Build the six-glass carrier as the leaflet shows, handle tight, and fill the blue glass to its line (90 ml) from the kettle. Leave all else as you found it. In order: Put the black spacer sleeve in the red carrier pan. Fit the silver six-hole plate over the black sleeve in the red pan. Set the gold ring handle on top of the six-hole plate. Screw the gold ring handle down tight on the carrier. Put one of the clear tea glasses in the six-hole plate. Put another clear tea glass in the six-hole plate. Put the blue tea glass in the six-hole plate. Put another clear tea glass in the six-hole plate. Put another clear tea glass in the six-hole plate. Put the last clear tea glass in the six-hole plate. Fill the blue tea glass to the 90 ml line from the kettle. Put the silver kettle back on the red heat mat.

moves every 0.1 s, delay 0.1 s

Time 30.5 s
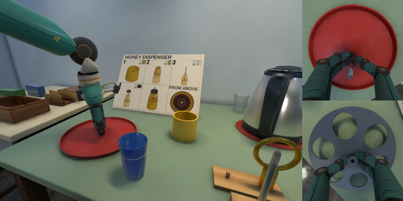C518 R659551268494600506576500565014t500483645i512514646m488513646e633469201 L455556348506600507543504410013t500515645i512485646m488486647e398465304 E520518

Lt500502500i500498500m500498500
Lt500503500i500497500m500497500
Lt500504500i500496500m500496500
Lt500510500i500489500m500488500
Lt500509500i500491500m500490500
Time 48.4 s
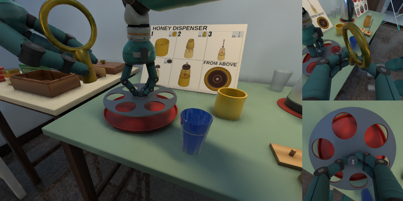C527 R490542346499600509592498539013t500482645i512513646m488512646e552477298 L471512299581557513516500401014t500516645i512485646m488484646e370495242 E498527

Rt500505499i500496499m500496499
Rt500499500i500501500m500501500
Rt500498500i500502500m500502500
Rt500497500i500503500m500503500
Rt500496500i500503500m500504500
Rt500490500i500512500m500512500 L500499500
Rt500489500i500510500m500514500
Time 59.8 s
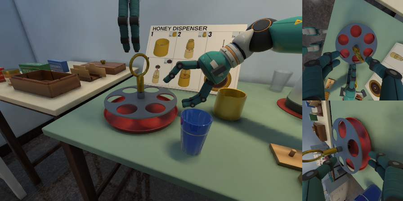C527 R519540343424564510564577492076t500453646i512546647m488546647e606497277 L486507342500600500498500600061t500540645i512462647m488461646e432464293 E498527

hold
L500500500
R499501500 L500502500
R492504501 L500508501
R486507502 L499514502
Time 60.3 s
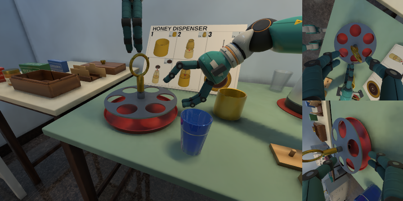C527 R518541343424564510564577492076t500453646i512546647m488546647e605497277 L487508343500600500497500600061t500540645i512462647m488461646e433465293 E498527

R488509502 L499517502
R493510500 L499518501
R497510499 L500517500
R500510500 L502516499
L511510499
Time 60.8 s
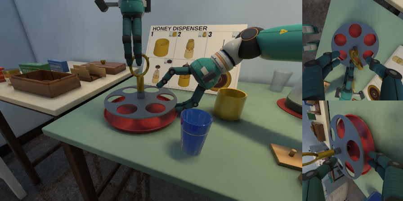C527 R513545343424564510564577492075t500453646i512545647m488545646e602500278 L486517343500600500497500600061t500540645i512462647m488461646e433470293 E498527

R500505500 L520503497
Ri500504500m500504500 L521500491
Ri500505500 L517500484
Ri500506500m500506500 L508500478
Ri500507501 L499500477t500499500
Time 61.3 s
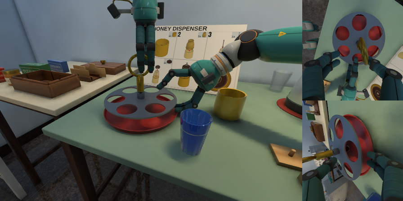C527 R514546343424565510564576492072t500453646i512542646m488542646e602500278 L495519339500600500496500600062t500541646i512462647m488461646e437470293 E498527

Ri500508501m500507501 L489500480t500498500
Ri500508500m500507501 L483500484t500497500
R500504500i500509500m500508501 L477500493
Rm500508500 L475500503t500497500
Ri500509500 L478500514
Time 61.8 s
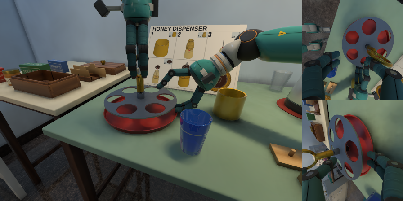C527 R514545344424564510564576492074t500453646i512543647m488544647e602500278 L488519330500600500497500600061t500539646i512462647m488461646e424473291 E498527

Ri500509500m500509500 L484501521
Ri500509500 L494501524t500502500
Ri500510500 L504500525
Ri500510499m500509500 L514500521t500503500
L520501514t500503500
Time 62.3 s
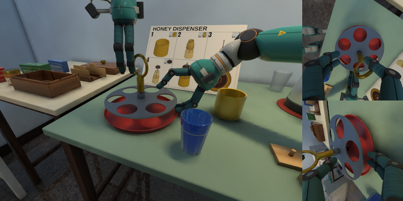C527 R514545344424565510564576492075t500453646i512545647m488545647e602500278 L483519339500600500497500600059t500538645i512462647m488461646e427471292 E498527

Ri500510499m500509499 L524500505t500503500
Ri500510499 L524500496t500503500
Ri500510499m500509499 L519500487
L513500480
Rm500509500 L503500477
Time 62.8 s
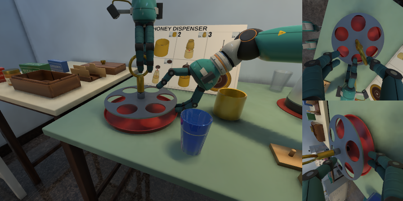C527 R513545344424564510564577492075t500453646i512545646m488545646e602500278 L494519340500600500496500600063t500542646i512462647m488461646e437470293 E498527

Ri500510500 L494500478t500498500
Rm500509500 L485500483
L479500489t500496500
Ri500510500m500509500 L476501499t500496500
L476501508t500497500
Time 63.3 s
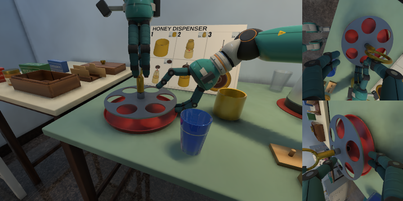C527 R513545344424564510564577492076t500453646i512546646m488546646e602500278 L489519330500600501497499600062t500541646i512462647m488461646e425472291 E498527

Rm500509500 L481501517
L489501524
L499501526t500502500
L509501523
L517501517t500503500
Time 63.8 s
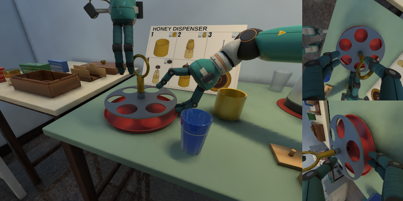C527 R513545344424564510564577492076t500453646i512546647m488546647e602500278 L483519338500600500497500600059t500537645i512462647m488461646e426471292 E498527

L523500510
L524500500t500503500
L522500491
L516500483t500502500
L509500478
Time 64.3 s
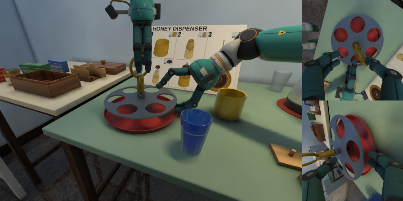C527 R513545344424564510564577492076t500453646i512546647m488546647e602500278 L494519340500600500496500600063t500542645i512462647m488461646e437470293 E498527

L498501478t500499500
L489501480
L482501486t500496500
L477500493
L475501504t500496500
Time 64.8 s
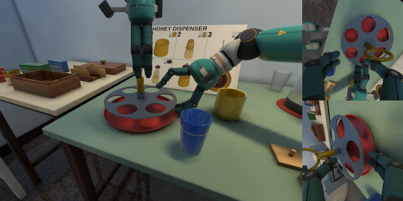C527 R513545344424564510564577492076t500453646i512546647m488546647e602500278 L491519330500600501497499600064t500543645i512462647m488461646e428472292 E498527

L477501514
L485501521
L494501525
L505501524t500502500
L514501521t500503500
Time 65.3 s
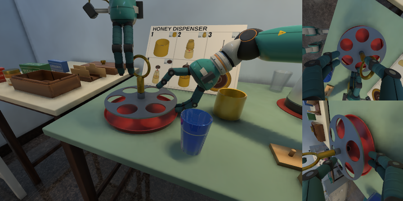C527 R513545344424564510564577492076t500453646i512546647m488546647e602500278 L482519337500600500497500600059t500537645i512462647m488461646e425471291 E498527

L521501513
L524500505t500503500
L523500495t500503500
L519500487
L512501480
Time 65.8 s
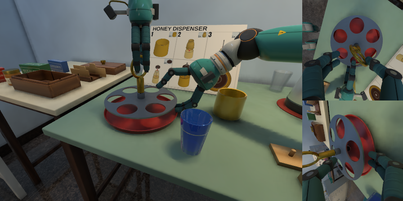C527 R513545344424564510564577492076t500453646i512546647m488546647e602500278 L492519342500600500496500600062t500541645i512462647m488461646e437470293 E498527

L503501477
L493500478t500498500
L485500482t500497500e477508497
L479501490t500496500
L476501499t500496500
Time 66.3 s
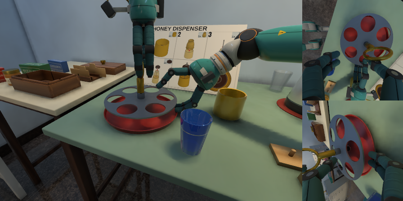C527 R513545344424564510564577492076t500453646i512546647m488546647e602500278 L492519331500600501497499600064t500543645i512462647m488461646e430472292 E498527

L477501510t500497500
L481502518
Rm500508499 L490502524
L499501526t500502500
L510501522t500503500
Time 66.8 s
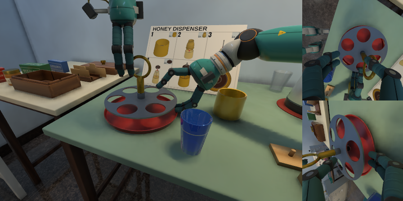C527 R513545344424564510564577492076t500453646i512546647m488546647e602500278 L482519337500600500497500600058t500537645i512462647m488461646e426472292 E498527

L518501517
L523500509t500503500
Ri500510499m500508500 L524500501t500503500
L516501499
Lt500502501
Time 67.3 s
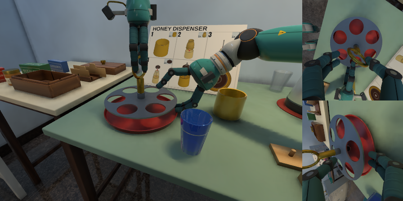C527 R513545344424564510564577492076t500453646i512546647m488546646e602500278 L492520342500600500497500600062t500541645i512462647m488461646e438470293 E498527

Rm500508500
Lt500500501
Lt500498500
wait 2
L500501501
Lt500499499
hold
Ri500510500
hold
L500501502i500508499m500508500
L499501503i500512499m500512500
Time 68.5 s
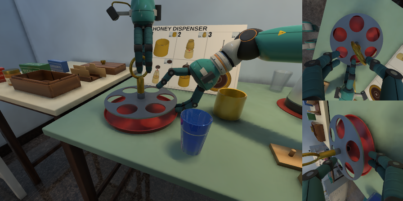C527 R513545344424564510564577492076t500453646i512546647m488546646e602500278 L492520343500600500497500600062t500540645i512462647m488461646e438470293 E498527

L498501504i500512500m500512500
Rm500507501 L498501504t500499500i500503500m500503500
L498502504t500490499i500503499m500503499
L498502505t500497500i500503500m500503500
L498502505t500490500i500504500m500504500
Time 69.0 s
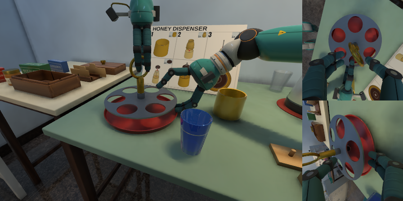C527 R513545344424564510564577492076t500453646i512546647m488546647e602500278 L491520345500600500497500600046t500536645i512473646m488472646e438470293 E498527

L498501504t500489501i500504501m500504501
Rm500508500 L498502504t500492499i500505499m500505499
Rm500508499 L498502504t500483495i500514496m500515496
Ri500510499 L499501504t500499500i500501500m500501500
Lt500493499i500504499m500505499
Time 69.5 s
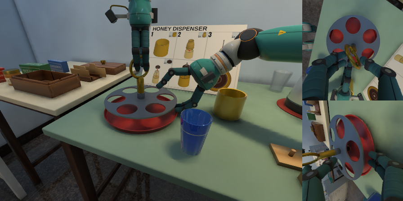C527 R513545344424564510564577492076t500453646i512546647m488546647e602500278 L490521346500600500497500600026t500524644i512480645m488480645e439470293 E498527

L500501501500510500500t500505503i500493502m500493502
L499501499500527500500
L499500498500538500500
L499500499500542500500
L499501499500543500500
